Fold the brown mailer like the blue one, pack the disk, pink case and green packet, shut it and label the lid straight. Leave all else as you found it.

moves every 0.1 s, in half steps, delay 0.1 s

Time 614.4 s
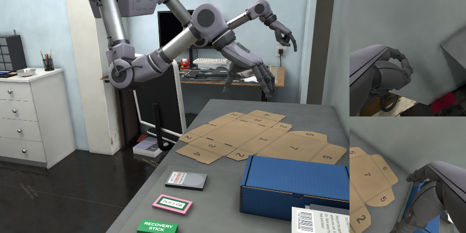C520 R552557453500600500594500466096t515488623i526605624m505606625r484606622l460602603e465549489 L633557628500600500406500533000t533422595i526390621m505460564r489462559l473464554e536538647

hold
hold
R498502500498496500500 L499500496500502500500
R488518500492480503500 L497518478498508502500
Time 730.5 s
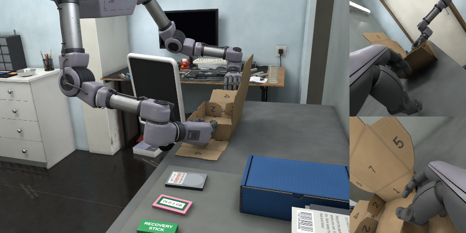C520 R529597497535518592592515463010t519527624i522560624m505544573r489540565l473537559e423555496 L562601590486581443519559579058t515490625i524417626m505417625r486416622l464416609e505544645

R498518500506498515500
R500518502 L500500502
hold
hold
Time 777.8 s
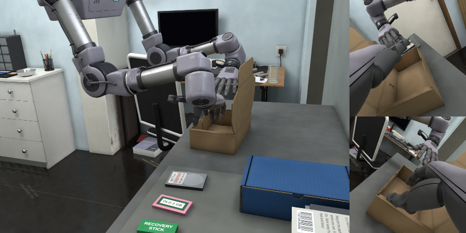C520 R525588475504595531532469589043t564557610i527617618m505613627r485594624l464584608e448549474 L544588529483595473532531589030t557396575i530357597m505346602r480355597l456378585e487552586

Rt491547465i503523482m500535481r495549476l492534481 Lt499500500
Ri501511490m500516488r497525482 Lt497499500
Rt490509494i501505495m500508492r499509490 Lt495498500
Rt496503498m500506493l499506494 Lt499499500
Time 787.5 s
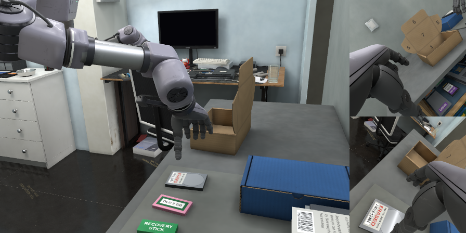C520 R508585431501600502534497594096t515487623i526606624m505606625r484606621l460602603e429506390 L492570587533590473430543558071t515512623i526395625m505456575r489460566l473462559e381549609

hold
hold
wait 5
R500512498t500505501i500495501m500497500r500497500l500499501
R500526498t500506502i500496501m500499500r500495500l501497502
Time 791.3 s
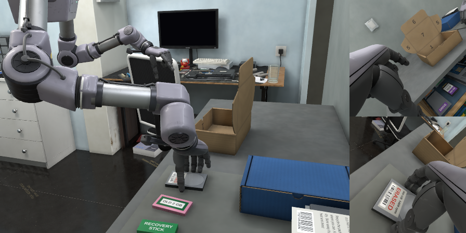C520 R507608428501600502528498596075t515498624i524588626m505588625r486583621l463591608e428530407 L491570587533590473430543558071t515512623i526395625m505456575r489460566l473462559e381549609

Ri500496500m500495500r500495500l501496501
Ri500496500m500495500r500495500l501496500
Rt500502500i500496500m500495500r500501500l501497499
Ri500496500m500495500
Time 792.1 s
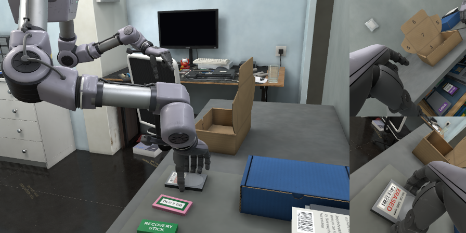C520 R507608429501600502528498596067t515498624i523580626m505580626r486581621l465581609e428530407 L492570587533590473430543558071t515512623i526395625m505456575r489460566l473462559e381549609

Rt500517501i500494499m500497499
Rt501522501i499490499m500496499r500498500
Rm500495499r500498500
Rm500494499r500498500
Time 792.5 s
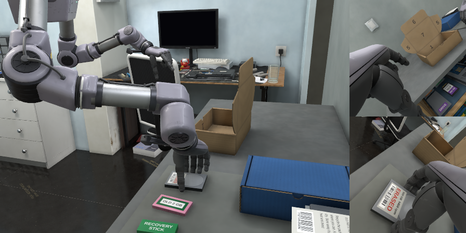C520 R507608428501600502528498596065t515500624i523580625m505580625r486580622l466576609e428530407 L492570587533590473430543558071t515512623i526395625m505456575r489460566l473462559e381549609

hold
Rr500498500
Rm500495499
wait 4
R501478504
R501448508
R509414517
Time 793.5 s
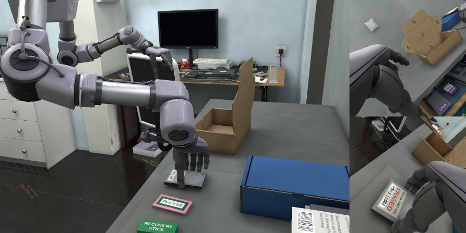C520 R507603430501600502528498596065t515500624i523580625m505580625r486580622l466576609e428526403 L491570587533591473430543558071t515512623i526395625m505456575r489460566l473462559e381549609

R516398534500502500500
R518412560500508502500
R517436582500516502500
R522468602498520500500
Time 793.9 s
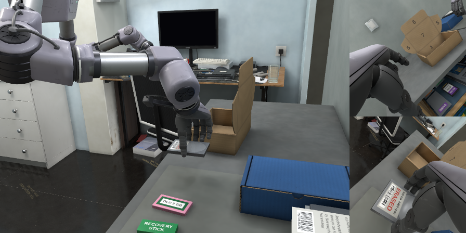C520 R511584441500600501534499594065t515500624i523580625m505580625r486580622l466576609e428519398 L492570587533590473430543558071t515512623i526395625m505456575r489460566l473462559e381549609

R530488611498520500500
R543498619498514500500
R551502619
R555504615
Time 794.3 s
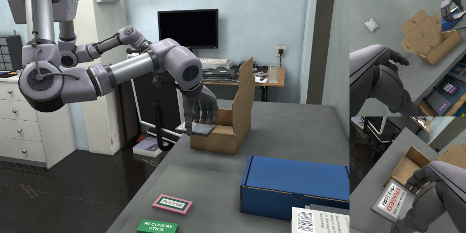C520 R519583465500600500543500590065t515500624i523580625m505580625r486580622l466576609e433546427 L491570587533591473430542558071t515512623i526395625m505456575r489460566l473462559e381549609

R555504615
R555502615
R553502617
R553502615
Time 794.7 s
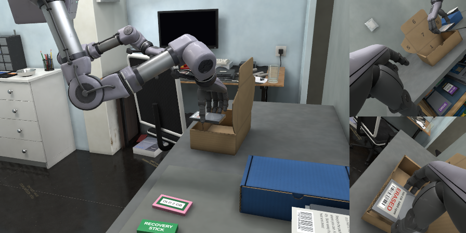C520 R531584490500600500543500590065t515500624i523580625m505580625r486580622l466576609e445554463 L492570587533591473430542558071t515512623i526395625m505456575r489460566l473462559e381549609

R554506613
R562520595504500497500
R560534573506500497500
R539526538
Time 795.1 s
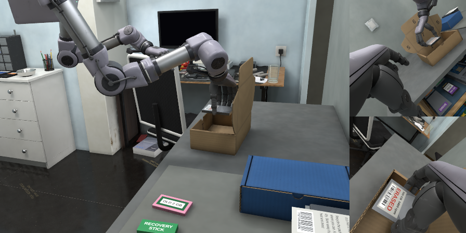C520 R543588511500600502542498591065t515500624i524580625m505580625r486580622l466576609e456549483 L492570587533591473430543558071t515512623i526395625m505456575r489460566l473462559e381549609

R514510512
hold
hold
hold
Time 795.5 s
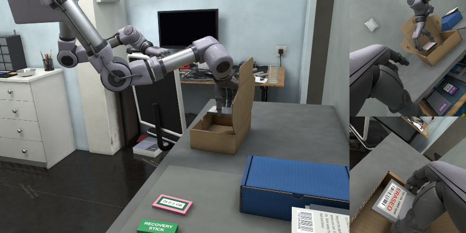C520 R545589512501600502542498591065t515500624i524580625m505580625r486580622l466576609e457548484 L491570587533590473430543558071t515512623i526395625m505456575r489460566l473462559e381549609

R500500498
R502500498
R502500498
hold
R500500498
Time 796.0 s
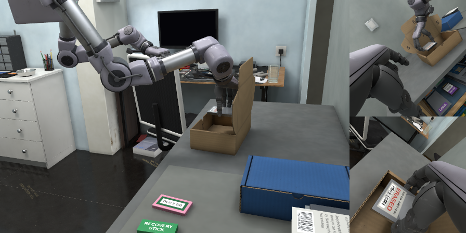C520 R545590512501600502542498590065t515500624i524580625m505580625r486580622l466576609e457548483 L491570587533590473430543558071t515512623i526395625m505456575r489460566l473462559e381549609

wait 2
R498526500
R498552500
R496564499
R496560499
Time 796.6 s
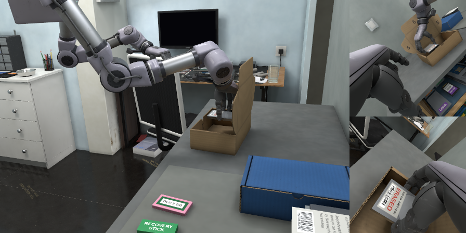C520 R545597512501600502542498591065t515500624i524580625m505580625r486580622l466576609e457548483 L491570587533591473430543558071t515512623i526395625m505456575r489460566l473462559e381549609

R498548500
R498536500
R500526500
R500522500
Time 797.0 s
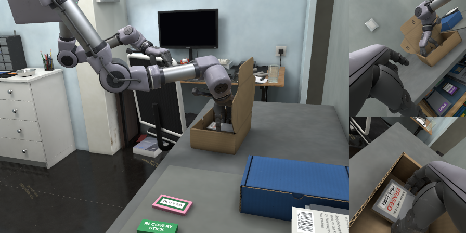C520 R544607512501600502543498590065t515500624i524580625m505580625r486580622l466576609e457548482 L491570587533590473430543558071t515512623i526395625m505456575r489460566l473462559e381549609

hold
hold
R500502500
hold
Rt501514500i500493499m500496499
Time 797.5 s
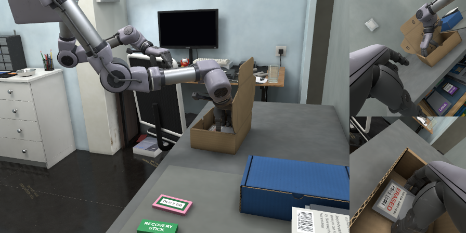C520 R544609512501600502543498590065t515500624i524580625m505581625r486580622l466576609e457548482 L492570587533590473430543558071t515512623i526395625m505456575r489460566l473462559e381549609

R498502500t500505500i500498500m500499500r500499500
R498502498t500499500i500501500m500501500r500501500
R497502496l500501500
Rt500499500i500501500m500501500r500501500l500502500
R497502496i500501500m500501500r500501500
Rt500497500i500503500m500503500r500503500l499503500
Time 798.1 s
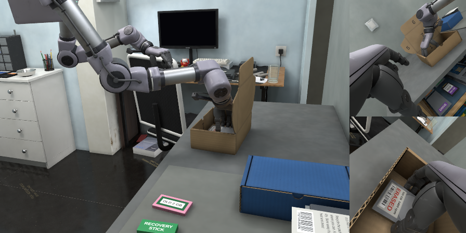C520 R544609511501600502542498590069t515498624i524582625m505582625r486581622l466577609e457548482 L492570587533590473430543558071t515512623i526395625m505456575r489460566l473462559e381549609

R497502496t500493500i501508500m500510500r499509500l499507500
Rt500490499i501512500m500517500r499513500l498512500
R498502498t500492498i501511500m500518499r499512500l497512499
R498502498t501495498m500514499l498510497
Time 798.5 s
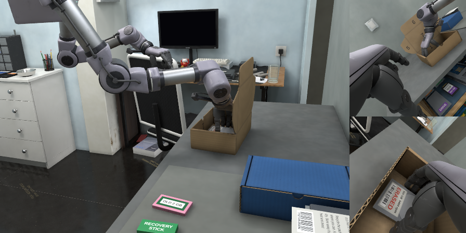C520 R544609511501600502543498590088t515490624i525593626m505594625r485593622l463588609e456549481 L492570587533590473430543558071t515512623i526395625m505456575r489460566l473462559e381549609

R500500498t500502501i500502500m500505500
R500492498t500508502m500497501
R500460498t500512503i500497501
R500426498t500516503i500494501m500495501
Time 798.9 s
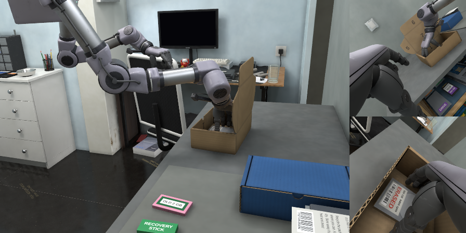C520 R543608510501600502543498590091t515493624i525597626m505600625r485597622l462592608e456549481 L492570587533590473430543558071t515512623i526395625m505456575r489460566l473462559e381549609

R498406498t500518502i499491501m500495500
R489408492t500494498i500503499m500499499
R466430467498500502500t500488498i501505499
R447450435496500503500t500490498i501506499
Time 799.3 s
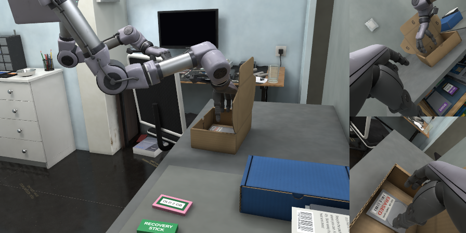C520 R541589509501600502543497590077t515503626i525593626m505596625r485597622l462592608e453551480 L492570587533590473430543558071t515512623i526395625m505456575r489460566l473462559e381549609

R441476410496500503500
R445490393
R448498387
R448498389
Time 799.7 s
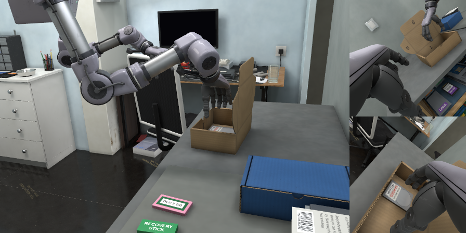C520 R530584489501600500543500590085t515497625i525596626m505597625r485597622l462592608e442554458 L491570587533590473430543558071t515512623i526395625m505456575r489460566l473462559e381549609

R448498391
R448498389
R448498389
R450498390i500499500m500498501r500498500l501497501
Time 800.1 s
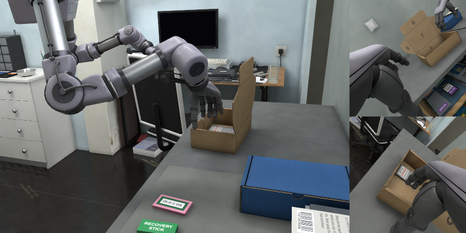C520 R518583465500600500543500590085t515497625i525596626m505597625r485597622l462592608e430543422 L491570587533590473430543558071t515512623i526395625m505456575r489460566l473462559e381549609

R454498388t500504500i500495500m500494501r500495500l501496502
R458500387t500507500m500495500
R461502385502498500500t500503500i500495500m500496500r500495500
R466502390t500503500i500495500m500496500r500495500
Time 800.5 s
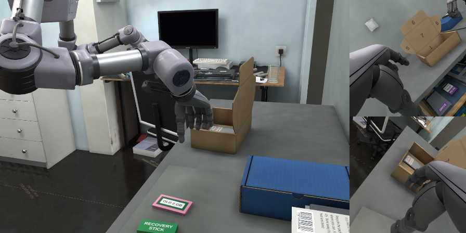C520 R508583441500600500542500591075t515502625i525592625m505592625r485592622l463588609e427508391 L491570587533590473430543558071t515512623i526395625m505456575r489460566l473462559e381549609

R477502406502500500500t500503500m500496500
R482502424
R482502436t500501500i500499500m500499500
R479502432t500498500
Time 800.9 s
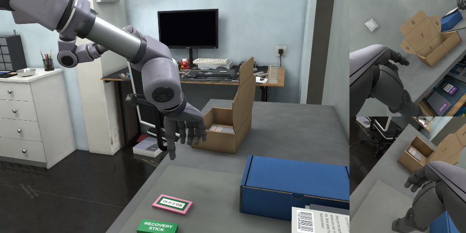C520 R503584422501600501542499591068t515505625i524588625m505588625r486588622l463588609e442476385 L491570587533590473430543558071t515512623i526395625m505456575r489460566l473462559e381549609

R476502415504500501500t500499500
R476506411507498503500t500505500i500497500m500498500
R480522440504498501500t500513500i500494500m500496500
R488540478500500500500t500498500i500501500m500501500
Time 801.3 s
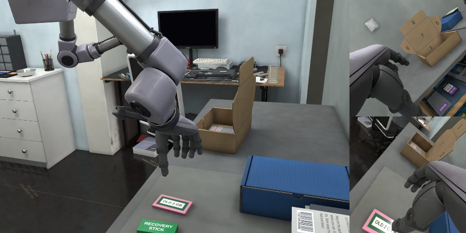C520 R498586405500600504541497591064t515507625i524585625m505587626r486588622l463588609e441476385 L492570587533590473430543558071t515512623i526395625m505456575r489460566l473462559e381549609

R497546496498502498500t500498500i500502500m500501500r500499500l500499500
R501544496t500495500i500504500m500502500r500500499l500500501
R499530494r500501500
R500516498r500501500
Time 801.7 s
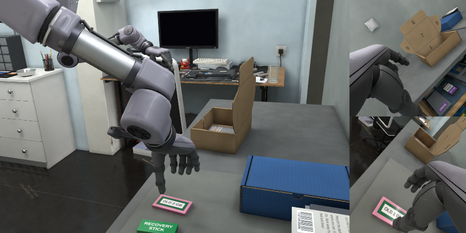C520 R498595403501600503542497591065t515507625i524587626m505587626r486588621l463588609e430494386 L491570587533590473430543558071t515512623i526395625m505456575r489460566l473462559e381549609

hold
hold
hold
hold
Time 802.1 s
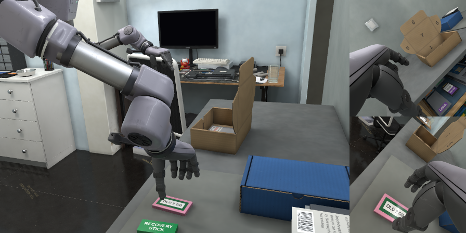C520 R498596403501600503542497591066t515506625i524588626m505587626r485589621l464586610e430495387 L491570587533590473430543558071t515512623i526395625m505456575r489460566l473462559e381549609

hold
R498498502
hold
hold
R502522502
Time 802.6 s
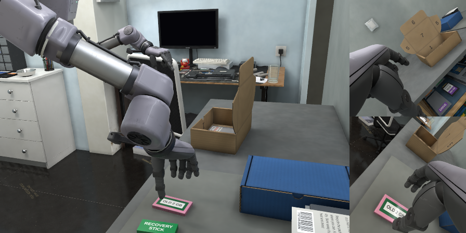C520 R497595403501600503542497591066t515506625i524588626m505587626r485589621l464586610e430494386 L491570587533590473430543558071t515512623i526395625m505456575r489460566l473462559e381549609

R505542503500498500500
R503550508500496500500
R505542503
R504534499
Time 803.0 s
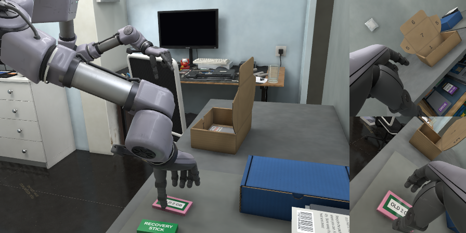C520 R498604404501600503540497591066t515506625i524588626m505587626r485588621l464586610e427510392 L491570587533591473430543558071t515512623i526395625m505456575r489460566l473462559e381549609

R500526500
R500514500
hold
Ri500497500m500496500r500496500l500499500
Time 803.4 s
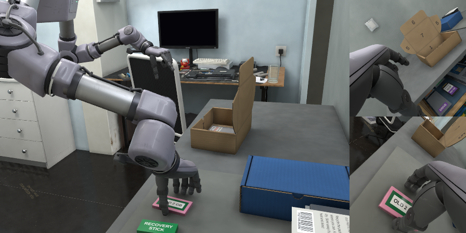C520 R499607404500600502540498591066t516506625i524588626m505587626r485588621l464586610e427514395 L492570587533590473430543558071t515512623i526395625m505456575r489460566l473462559e381549609

Rt499503500i500495500m500495500r500495500l501497500
Rm500495500r500495500l500498499
Ri500495500m500495500r500495500
Ri500495500m500495500r500495500
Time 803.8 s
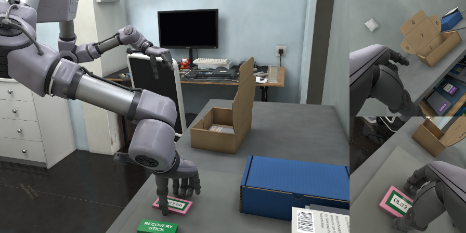C520 R498607403500600502540498591060t516507625i524582626m505581626r486582621l465582610e426514394 L492570587533590473430543558071t515512623i526395625m505456575r489460566l473462559e381549609

Rt499503500i500495500m500495500r500495500l500498499
Ri500495500m500495500r500495500l501495500
Rt499504500i500495500m500494500r500495500l501494500
Ri500495500m500494500r500495500l501494500
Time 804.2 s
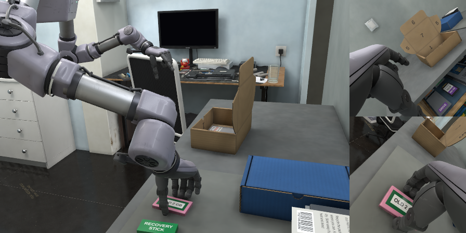C520 R498607403500600501540499591053t516507625i523575626m505575626r487576621l465578609e426514394 L492570587533590473430543558071t515512623i526395625m505456575r489460566l473462559e381549609

Ri499495500m500494500r500495500l501495500
Rt499504500i499495500m500494500r500495500l501495500
Rt499505500i499494500m500494500r500495500l501495500
Ri499494500m500497500r500495500l501495500
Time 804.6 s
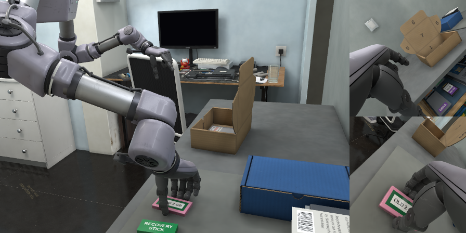C520 R498607403500600502540498591046t516507625i522569626m505568626r487569621l467571609e426514394 L492570587533590473430543558071t515512623i526395625m505456575r489460566l473462559e381549609

Rt499501500i500497500m500500499r500496500l501495500
Rt499508500i500497499m500498499r501494500l501493500
Rt500515499i500495498m500496499
Rt500521498i499492497m500494498r500498500
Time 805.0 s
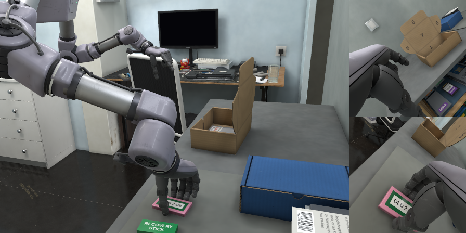C520 R498607403500600502540498591044t516507625i522567625m505567625r488564622l468564609e426514394 L492570587533590473430543558071t515512623i526395625m505456575r489460566l473462559e381549609

Rr500498499
Rt500521498i499491498m500494498r500497499l501497500
hold
Rr500498499
hold
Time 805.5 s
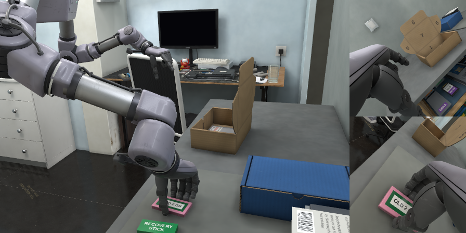C520 R498607403500600501540499591043t516508625i522566625m505566625r488564621l469560609e426514394 L491570587533590473430543558071t515512623i526395625m505456575r489460566l473462559e381549609

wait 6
R499478504
R501450506
R510418515
R517402534
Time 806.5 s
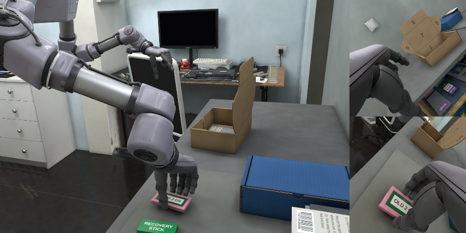C520 R499601404501600502541498591043t515509625i522567625m505566625r488564621l469560609e428501388 L491570587533590473430543558071t515512623i526395625m505456575r489460566l473462559e381549609

R522412559
R523434579500500500500
R520464588500500502500m500493498r500499500
R518488586
